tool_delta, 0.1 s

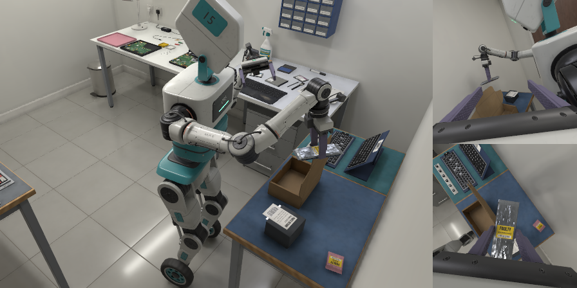R 390 737 942, 21 98 5, 17 1 -98, 60. L 211 674 1367, 4 7 -100, -97 25 -3, 128. Base. Camera 1900, 1 61 79, 100 -2 0

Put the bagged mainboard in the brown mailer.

R478462493506500482495 L500500500500500500500 B500500500
